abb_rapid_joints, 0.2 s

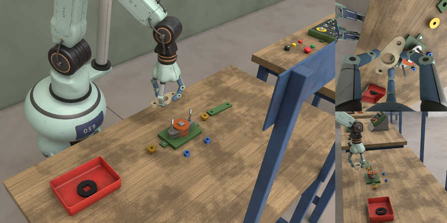R joints -16 -2 119 -3 52 26, 341 100 117, 1 1 -100, 99 -13 1, 49, tips 0 -37 147, 26 16 146, -26 16 145. Torso joints 190. Base. Camera 911 -649 791, -47 63 -61, 78 62 5
MoveAbsJ [-16.2,-1.9,119.3,-3.5,51.7,25.7], vmax, fine, tool0;
g_MoveTo 49.4;
Set_thumb [0.0,-37.2,147.1];
Set_index [26.0,15.7,145.5];
Set_middle [-26.2,15.7,145.4];
Set_torso [190.0];
Set_base [0.0,0.0,0.0];

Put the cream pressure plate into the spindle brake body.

MoveAbsJ [-15.2,-0.7,114.1,-3.2,56.0,24.6], vmax, fine, tool0;
g_MoveTo 34.4;
Set_thumb [0.0,-23.1,142.6];
Set_index [21.4,5.8,143.1];
Set_middle [-21.0,6.1,142.4];
Set_base [-0.1,0.0,0.0];
